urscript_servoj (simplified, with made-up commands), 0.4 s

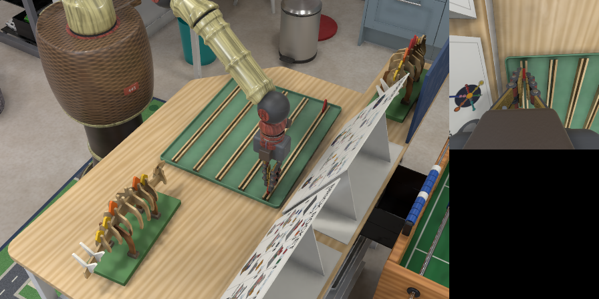R joints -3 63 18 44 0 55 76, 826 35 57, 0 0 -100, -96 -28 0, 5. Torso joints 294. Base. Camera 1472 -710 1171, -53 47 -71, 69 72 -3
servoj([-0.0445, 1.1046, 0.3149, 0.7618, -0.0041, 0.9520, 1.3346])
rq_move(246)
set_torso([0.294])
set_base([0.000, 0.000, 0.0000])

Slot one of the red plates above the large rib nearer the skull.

servoj([-0.0007, 0.9578, 0.3429, 0.8675, 0.0021, 0.9726, 1.2785])
rq_move(255)
set_base([0.000, 0.000, 0.0001])
